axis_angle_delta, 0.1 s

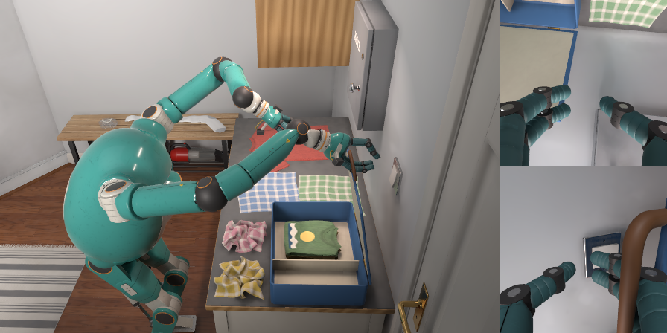R 808 -152 427, 91 1 -42, -42 0 -91, 16, tips 0 -17 145, 12 15 146, -12 16 147. L 610 88 364, 81 -6 -59, 3 100 -7, 31, tips 0 26 144, 12 -22 145, -12 -22 145. Base. Camera 553 -1212 1187, -7 80 -59, 100 6 -4

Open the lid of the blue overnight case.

right position: 0.1 0.0 -0.1; rotation: 0.17 -0.98 -0.12 0.1; gripper: 1.8; thumb: 0.0 0.0 0.0; index: 0.0 0.2 0.1; middle: 0.0 0.0 0.0
left position: 2.3 -2.2 -0.5; rotation: -0.12 -0.98 -0.18 3.6; gripper: 3.8; thumb: 0.0 0.3 0.2; index: 0.0 -0.6 0.2; middle: 0.0 -0.6 0.2
base: 0.0 0.0 0.0
